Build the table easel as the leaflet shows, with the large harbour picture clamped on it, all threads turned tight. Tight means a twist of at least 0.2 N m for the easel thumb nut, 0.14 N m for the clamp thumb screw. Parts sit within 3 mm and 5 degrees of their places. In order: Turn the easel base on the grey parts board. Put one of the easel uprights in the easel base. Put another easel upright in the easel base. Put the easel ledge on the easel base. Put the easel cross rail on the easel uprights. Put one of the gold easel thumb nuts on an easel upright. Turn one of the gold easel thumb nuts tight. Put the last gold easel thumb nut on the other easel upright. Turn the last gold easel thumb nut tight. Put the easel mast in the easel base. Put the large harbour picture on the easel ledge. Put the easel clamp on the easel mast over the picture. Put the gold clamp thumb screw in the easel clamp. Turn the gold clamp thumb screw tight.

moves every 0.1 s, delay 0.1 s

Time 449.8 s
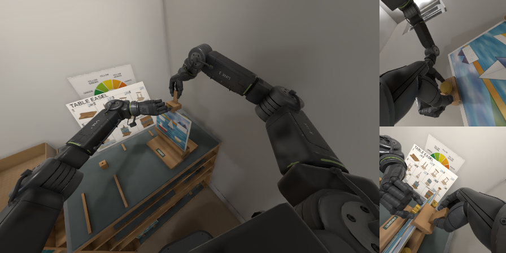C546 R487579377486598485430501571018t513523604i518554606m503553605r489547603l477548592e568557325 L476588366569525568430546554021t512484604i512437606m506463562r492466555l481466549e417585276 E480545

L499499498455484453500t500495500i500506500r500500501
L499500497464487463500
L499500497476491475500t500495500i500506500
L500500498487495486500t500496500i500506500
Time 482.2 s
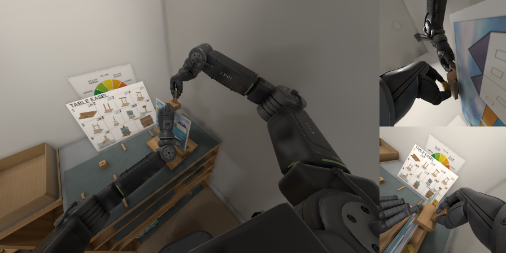C546 R487578375486598485430501571004t512530604i519545605m502549605r489541603l477543592e569557325 L477589365476499597472596494009t514474604i513443605m505462553r492465547l482465543e429608266 E480545

hold
hold
hold
hold
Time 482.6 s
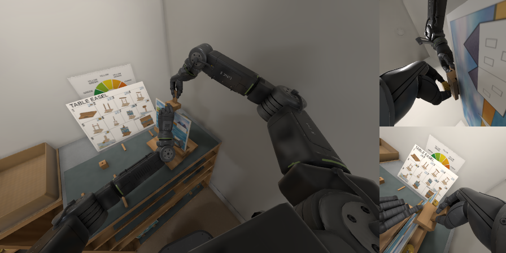C546 R487578375486598485430501571004t512530604i519545605m502549605r489541603l477543592e569557325 L477589365477496597470595496009t513474604i513443605m505462553r492465547l482465543e428607266 E480545

L499500498505502504500
L499501498509504509500
L498501498513505513500
L498501498514505514500
L498501498511504511500
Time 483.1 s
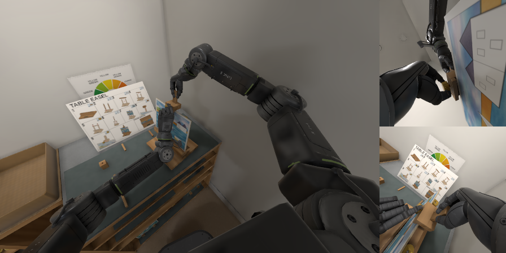C546 R487578375486598485430501571004t512530604i519545605m502549605r489541603l477543592e569557325 L477589365481486597461592506009t513474604i513443605m505462553r492465547l482465543e426604268 E480545

Rt503517493i498491496
Rt503519492i498490496m502492497
Rt504521491i498489496 Lt504465480i509541475r499499500
hold
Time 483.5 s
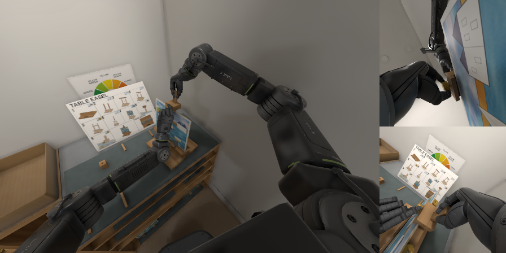C546 R487578375486598485430501571004t511530604i519544605m503549606r489541603l477543592e569557325 L477589365485477596455588514009t513474604i513443605m505462553r492465547l482465543e426603269 E480545

Ri497489495
Rt503514495i497492497m501493498 L499499498501501501500
Rt503516494i498491496m501493497 L499500498506502505500
Rt504518493m501492497 L498501498510504509500
Rt504520491i498489495m501491496 L498501498510503509500
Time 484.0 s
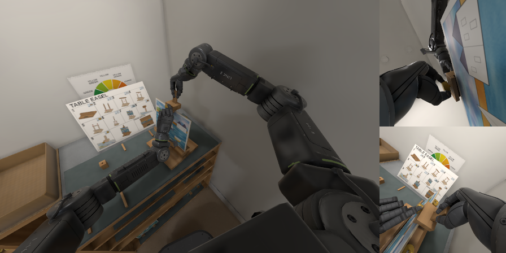C546 R487578375486598485430501571004t511530604i519544605m502549606r489541603l477543592e569557325 L477589366487474596453587517009t513475604i512443605m505462553r491464547l482465543e426602270 E480545

hold
Rm502492497 L499499498503501503500
hold
hold
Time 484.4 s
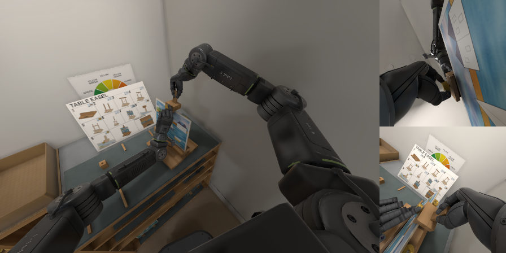C546 R487578375486598485430501571003t511531604i518544605m502548606r489541603l477543592e569557324 L477589366491467594447582524009t513475604i512443605m505462553r491464547l482465543e426601271 E480545

hold
L499500498505502505500
L498501498511504510500
L497501499515505515500
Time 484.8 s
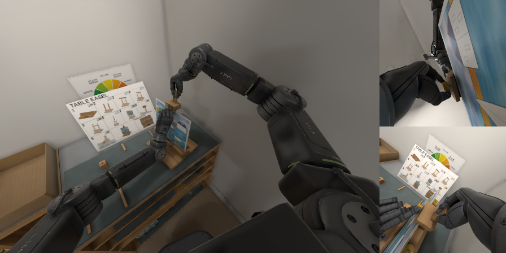C546 R487578375486598485430501571003t511531604i519544605m502549606r489541603l477543592e569557325 L477589366494463593445578528009t512475604i512443605m505462553r491464547l482465543e426600272 E480545

L497501499516506516500t503472487i506533484
L498501498512505512500t501490497i502512497e510494508
L498500498507503507500t500501500i500499500
R499499498 Li499498500
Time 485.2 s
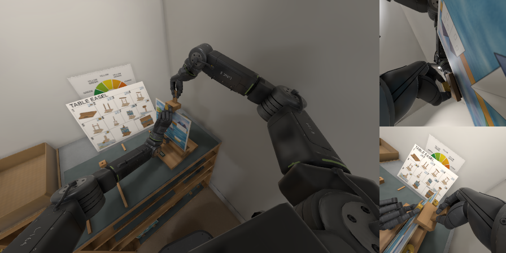C546 R487578375486598485430501571003t511531604i519544605m502549606r489541603l477543592e569557324 L477589366505450586436565541011t513477604i513443605m505462553r491464547l482465543e428597275 E480545

L499499498500500500500i499500500
Rt503516494i498491496m501493497 L500498498495498495500t500499500i500500499
Rt503513495i498493497m501494497 L501498497490496490500t500503500i500497500
L501497497486495486500t500512500i500489500m500501504r500501504l500500502
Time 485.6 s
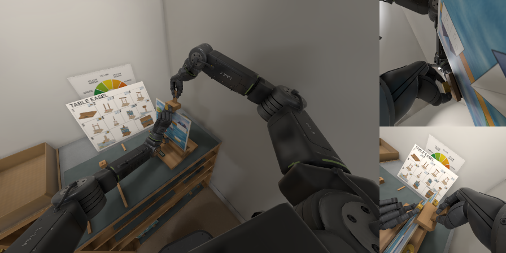C546 R487578375486598485430501571003t511531604i518544605m502549606r489541603l477543592e569557324 L477589366502453588438568538014t512478604i512441605m505462553r491464547l482465543e428598273 E480545

L501497497485494484500t500514500i500489500m500502506r500501503l500501503
L501497497484494484500t500508500i500495500m500501506r500502505l501502505
L501497497484494483500t500502500i500501500m500500505r500500503
L501496497483495483500m500499504r500499503l500500503
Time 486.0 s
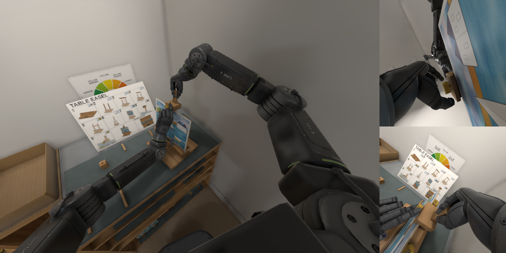C546 R487578375486598485430501571003t511531603i518544605m502549606r489541603l477543592e569557325 L477589366489469595449583521029t512489604i512432605m505464560r491466552l482467548e427604269 E480545

L501496497484495483500t500499500r500500502l500500502
L501496497484494483500
L501496498484494483500
L501496498483494483500r500500501
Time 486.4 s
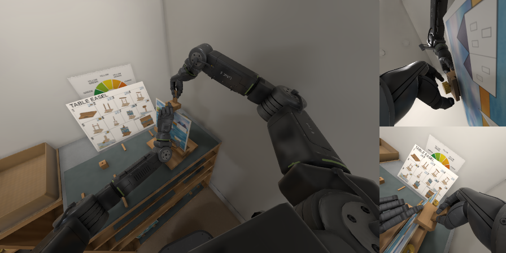C546 R487578375486598485430501571003t511531603i518544605m502549606r489541603l477543592e569557325 L477589366480489597465593503028t512489604i512433605m505463562r491466554l482467549e430610264 E480545

L500496498483494483500
L500496498483494483500r500500501e522513491
L500496498484494483500r500501501
L500496499484494483500
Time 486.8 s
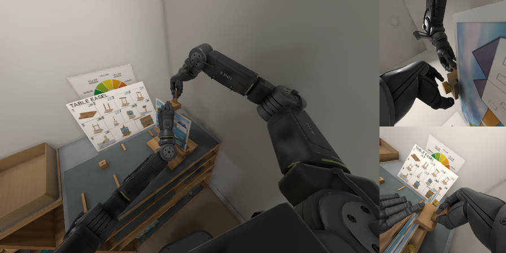C546 R487578375486598485430501571003t511531603i518544605m502549606r489541603l477543592e569557325 L477589366473514595485597481028t512489604i512433605m505463562r491466555l482467550e436614261 E480545

L499496499484494483500e521504501
L499495499484494483500e516498507
L499496499483494483500e511493511
L499496499483494483500e508489515
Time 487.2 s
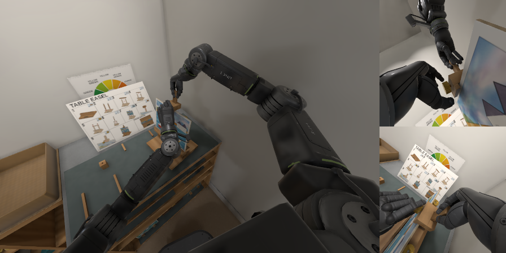C546 R487578375486598485430501571003t511531603i518544605m502549606r489541603l477543592e569557325 L477588366472533590502594466028t512489604i512433605m505463562r491466556l482467550e442615262 E480545

L500496499484494484500e507488516
L500497499488496489500e505490513
hold
L500498499497499497500
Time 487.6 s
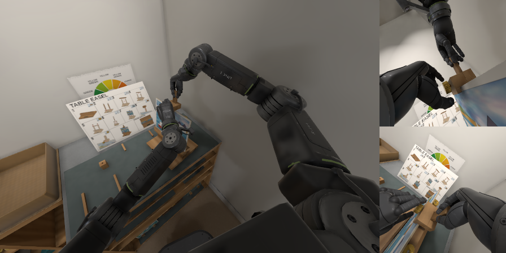C546 R487578375486598485430501571003t511531603i518544605m502549606r489541603l477543592e569557325 L477588366473549583516587453028t512489604i512433605m505463562r491466556l482467550e443612265 E480545

hold
hold
hold
Lt501497500i501503500
L499500499t501492499i501508499m500500499r500500499l500500499e495496504
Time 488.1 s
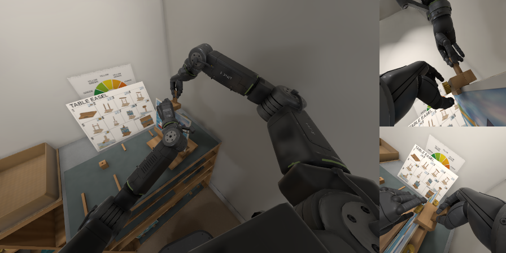C546 R487578375486598485430501571003t511531603i518544605m502549606r489541603l477543592e569557325 L477588366473551582517586452027t512488604i512434605m505463562r491466556l482467550e444612265 E480545

Lt500496500i500505500m500501500r501500500l500500501e494495505
Lt500496500i500504500r501500500
Lt500497501i500503501m500500501r500500501
Li500504500
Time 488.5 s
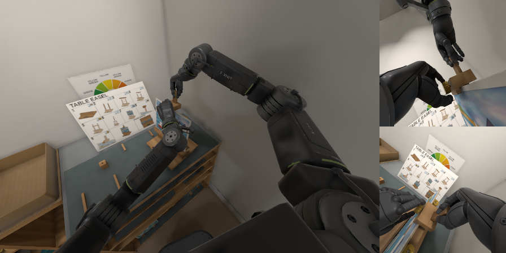C546 R487578375486598485430501571003t511531603i518544605m502549606r489541603l477543592e569557325 L477588366473550582517586453017t513482604i513440605m505464562r492466555l482467550e442611266 E480545

Lt500497500i500505500
Lt500496500i500506500
Lt500495500i500501500
hold
Lt500491498i501513497m500500499r500500499l501500499
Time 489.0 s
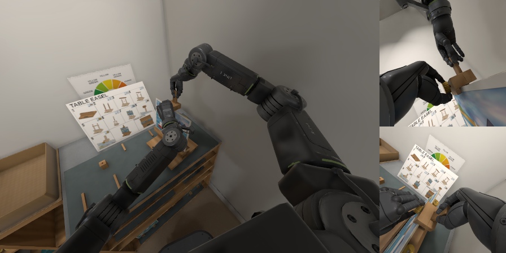C546 R487578375486598485430501571003t511531603i518544605m502549606r489541603l477543592e569557325 L477588366473551582517586452012t513478605i513442606m506463563r492466556l482467551e442611267 E480545

Lt502476491i505529489m500500497r500500498l501500498
Lt504463481i508540477r500500497
Lt505461478i509540474m500500497l501500498
L500500498502501503500t505461478i510541474m500500497r500500498l501500498
L500500498507502507500i509541474r500500498e485494503
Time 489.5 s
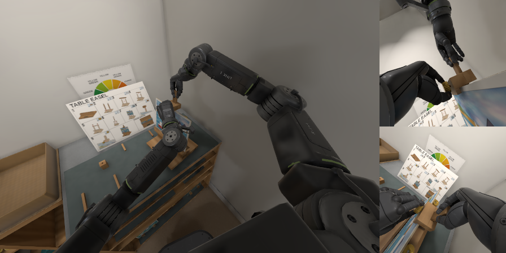C546 R487578375486598485430501571003t511531603i518544605m502549606r489541603l477543592e569557325 L477588366473550582517586453009t513476604i513444605m506463559r492466553l483467548e442611266 E480545

L500501497511504511500m500500497r500500498l500500498
L499501497514505514500t505464479i510543473r500500498l500500498
L499502497515506515500e478494500
L499502498516506516500m500500498r500500498l500500498
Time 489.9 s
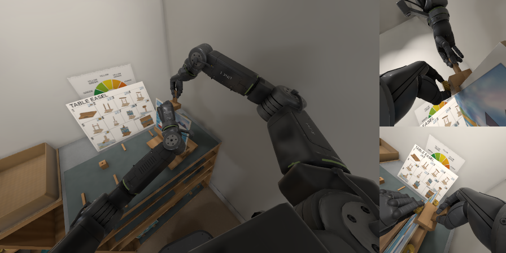C546 R487578375486598485430501571003t511531603i518544605m502549605r489541603l477543592e569557325 L477588366471538588505592462008t513474604i512443605m506463556r492467551l483467546e436609266 E480545

L499501498513505513500
L499501498
L500500498504502504500t504464480m500499498r500499498l500499499
hold
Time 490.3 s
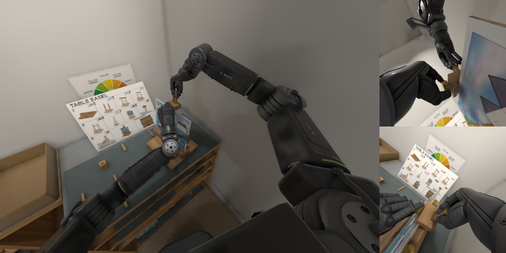C546 R487578375486598485430501571003t511531603i518544605m502549606r489541603l477543592e569557325 L477589366472523593492596474008t513474603i512443605m506463554r492467549l482467544e432608266 E480545

hold
hold
L499500498504501503500i510544473r499499499l500499499
L499500498507502507500
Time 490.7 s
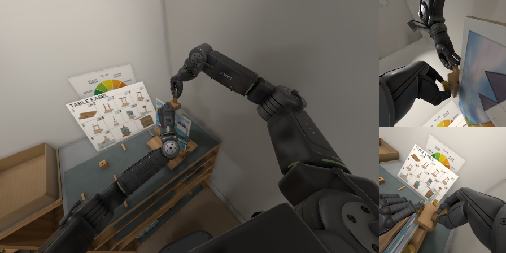C546 R487578375486598485430501571003t511531603i518544605m502549606r489541603l477543592e569557325 L477589366472522594491596475009t513474603i512443605m506462553r492466548l482466543e432608266 E480545

L499501498510503510500
L499501498510504510500
L499500498508503508500
Rt504515494i499492496m502493497
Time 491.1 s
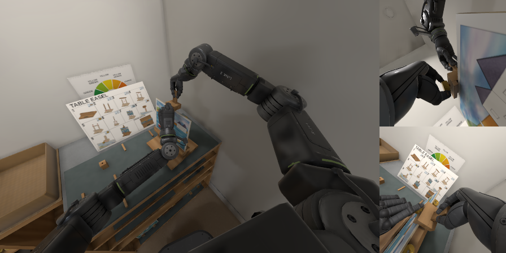C546 R487578375486598485430501571003t511531603i518544605m502549605r489541603l477543592e569557325 L477589366473510596481597485009t513474603i512443606m506462553r491465547l482465543e429607267 E480545

Rt504517493i499491496m502492497 L500500498502501502500
Rt504519492i499490495
L500499498
Rt504520492i498490496m502491497r500499500l500499500
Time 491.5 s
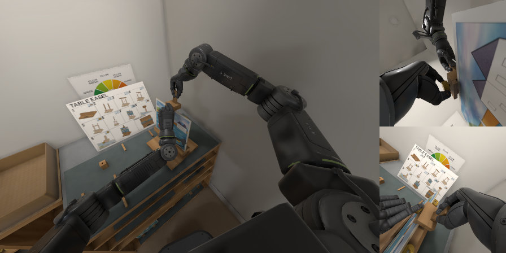C546 R487578375486598485430501571002t511531603i519542604m502549606r489541603l477543592e569557325 L477589366474507596478597487009t513474603i512443606m506462553r491465547l482465543e429607267 E480545

L499499498501501501500
L499500498505502505500
L499501498510504510500
L499502498514505514500
L499502498516506515500
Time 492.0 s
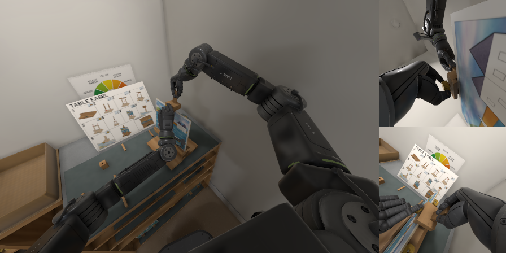C546 R487578375486598485430501571001t511531604i518542604m502549606r489540603l477542592e569557325 L477589366476500597473596493009t513474603i512443606m506462553r491465547l482465543e427605267 E480545

L499502498516506516500
L498502498515506516500
L499501498511504512500
L499500498507503507500t504466481i510545472r500499500
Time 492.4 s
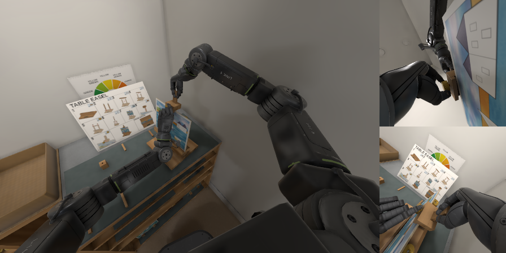C546 R487578375487598485430501571001t511531604i518541604m502549606r489540603l477542592e569557325 L477589366483481597457590511008t513473603i512442606m506462553r491465547l482465543e425602270 E480545

hold
hold
hold
hold
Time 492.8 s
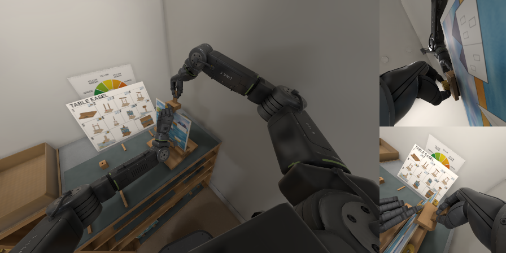C546 R487578375487598485430501571001t511531604i518541604m502549606r489540603l477542592e569557325 L477589366486476596454588515008t513473603i512442606m506462553r491464547l482465543e425601270 E480545

L500500498506502506500
L499501498510504510500
L499501498511504510500
L500500498
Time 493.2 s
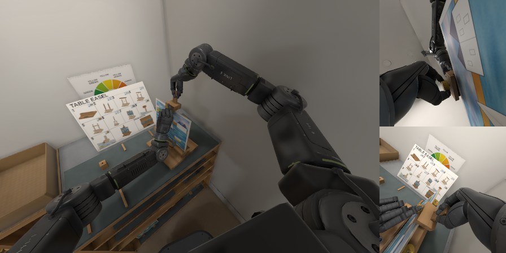C546 R487578375487598485430501571001t511531604i518541604m502549606r489540603l477542592e569557325 L477589366490469594449583522008t513472603i512441606m506462553r491464547l482465543e425600271 E480545

Lt503468483i510546471
hold
hold
L500500497506502506500
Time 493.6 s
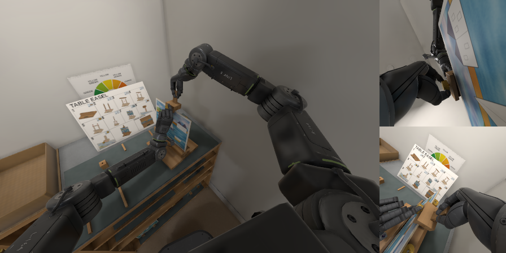C546 R487578375487598485430501571001t511531604i518541604m502549606r489540603l477542592e569557325 L477589366492466594447581525008t513472603i512441606m506462553r491464547l482465543e426599272 E480545

L499500498510504510500
L499501498510504510500
L500500498507503507500
L501500497i510545472
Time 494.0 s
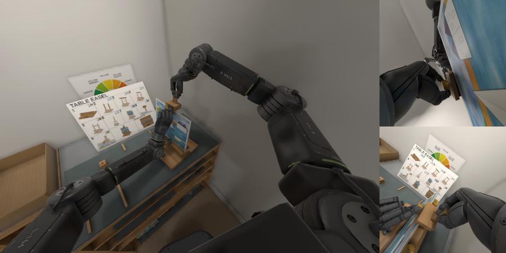C546 R487578375487598485430501571001t511531604i518541604m502549606r489540603l477542592e569557324 L477589366498458591441574533007t513472603i512441606m506462553r491464547l482465543e426597274 E480545

Li510546471
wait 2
Lt501483493i505527490
Lt500501500i500501500
Li500499500
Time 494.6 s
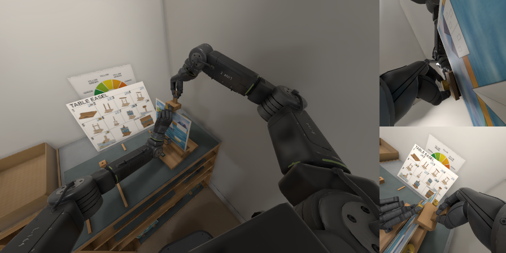C546 R487578375487598485430501571001t511531604i518541604m502549606r489540603l477542592e569557325 L477589366499457590440573534009t513474603i512441606m506462553r491464547l482465543e426597274 E480545

Lt500501500i500498500
Li500498500
Lt500501500i500498500
Lt501509500i501493499m500501504r500500502l500500502
Lt501514501m500500505r500501503l500501502
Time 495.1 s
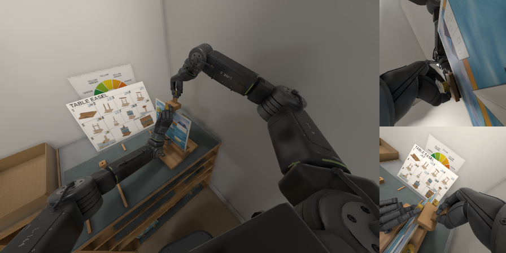C546 R487578375486598485430501571001t511531604i518542604m502549606r489540603l477542592e569557325 L477590366499456590440572535014t512477603i512438606m506462553r491464547l482465543e426597274 E480545

Lt500511501i500496500m500500505r500502506l501502505
Lt500505501i500499500m500500505l500501503
Lm499501504r500500503
Lm499501503r500500502l500500501
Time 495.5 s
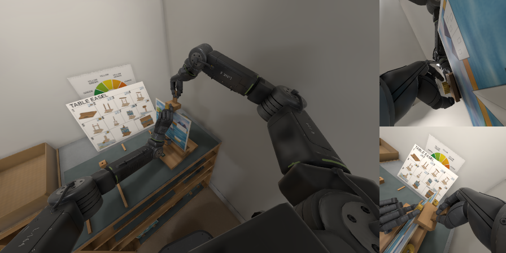C546 R487578375486598485430501571001t511531604i518542604m502549606r489540603l477542592e569557325 L477589366499456590440572535028t513489604i512433605m506463560r491466553l482467547e426597274 E480545

Lm500500502r500500502l501500501
Ll501500501
Ll500500501
Lr500500501l500500501
Ll500500501
hold
Ll500500501
L499498498497499497500t500497500i501503500
L500497498492497492500t500491499i501508499m500500499r500500499l501500500
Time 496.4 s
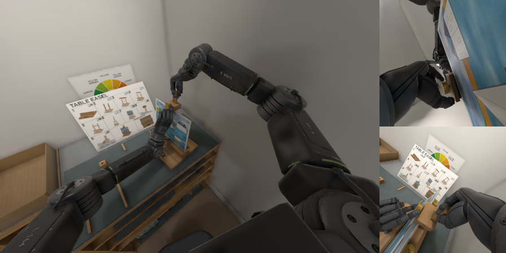C546 R487578375486598485430501571001t511531604i518542604m502549606r489540603l477542592e569557325 L477589366499457590440573534027t513488605i513433605m505463562r492466556l482467550e426597274 E480545

L501496497487495487500t500497500i500503500m499500500r500500499l501500500
L501496497485494484500t499502500i499498500r501500500
L501496497483494482500m500500501r500500501
L501496497483494482500t500503500
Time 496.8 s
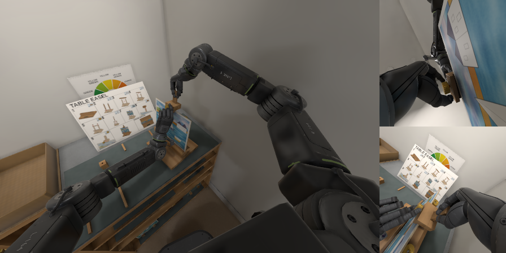C546 R487578375486598485430501571001t511531604i518542604m502549606r489540603l477542592e569557325 L477589366490469595449583522023t513485605i513436605m505463562r492466555l482467550e425601270 E480545

L501497497484494484500t500501500i500499500e505513491
L500497497488495487500
L500498498492497491500
hold
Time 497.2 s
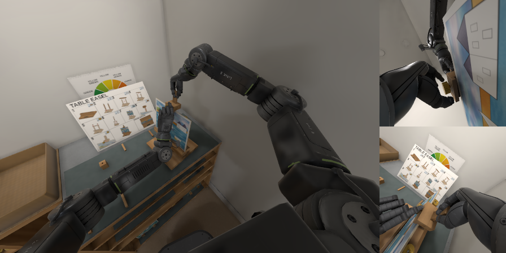C546 R487578375486598485430501571001t511531604i518542604m502549606r489540603l477542592e569557325 L477589365480488597463593504025t513487605i512434605m505463563r492466556l482467550e426605268 E480545

hold
hold
Lt500495500i500505500
hold
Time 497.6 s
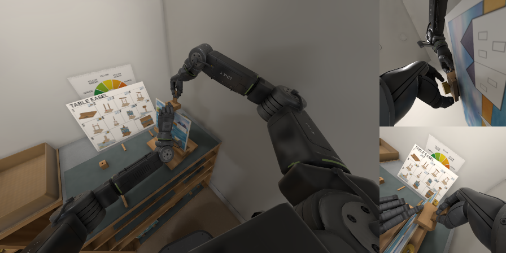C546 R487578375486598485430501571001t511531604i518542604m502549606r489540603l477542592e569557325 L477589366479491597466594502025t513487605i513434605m505463563r492466556l482467550e427605267 E480545

Lt500495500i500505500
Lt500495500i500505500
Lt500496500i500505500
Lt500496500i500505500
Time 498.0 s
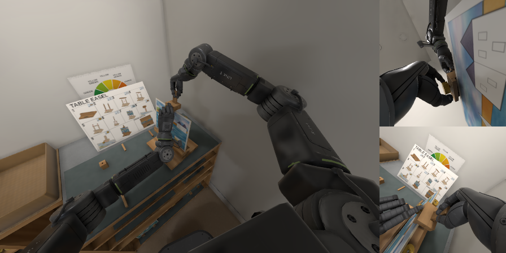C546 R487578375486598485430501571001t511531604i518542604m502549606r489540603l477542592e569557325 L477589366479491597466594502015t513480605i513441605m505463563r492466556l482467550e427605267 E480545

Lt500495500i500499500
Lt500495500i500499500
Lt500493498i501509498r500500499
Lt502478492i503525492m500500498r500500498l500500499
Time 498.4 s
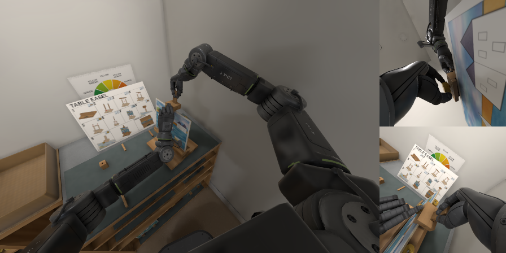C546 R487578375486598485430501571001t511531604i518542604m502549606r489540603l477542592e569557325 L477589366479491597465594502012t513477605i513441605m505463563r492466556l482467550e427605267 E480545

Lt505465482i507537481m500500497r500500497l500500498
Lt505461478i508539478
L499500498502501502500t506460477i509539477m500500497r500500498l500500498
L498500498506502506500t505461478r500500498l501500498
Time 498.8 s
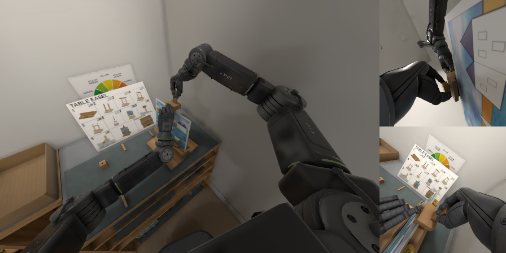C546 R487578375486598485430501571001t511531604i518542604m502549606r489540603l477542592e569557325 L477589366479490597465594502009t513475604i513443605m505463560r492466553l482467548e427605267 E480545

L498501498509503510500m500500497r500500498
L498501499512504512500t505462478r500500498l500500498
L498501499513504513500
L498501499513505513500t505463479i509541476m500500498r500500498l500500498
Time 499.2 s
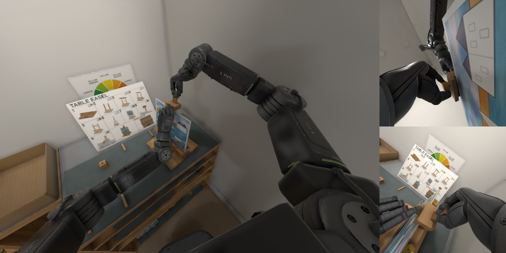C546 R487578375486598485430501571001t511531604i518542604m502549606r489540603l477542592e569557325 L477589366484480597457589511008t513474604i512442605m505463557r492467551l482467546e426603269 E480545

L499500498512504511500
L499499498508503508500
Lt502466480i509543474m500500498r500499498l500499499
hold
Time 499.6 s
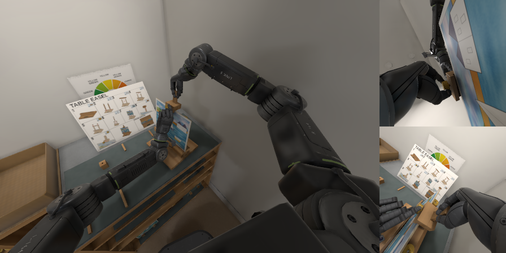C546 R487578375487598485430501571001t511531604i518541604m502549606r489540603l477542592e569557324 L477589366490468594448582522008t515473603i512441606m506463555r492467549l482467544e425600271 E480545

L500498498
hold
hold
L500498498497499496500t501470485i508538480m500499499r500499499l500499499
L500497498493498492500t500474488i507535483
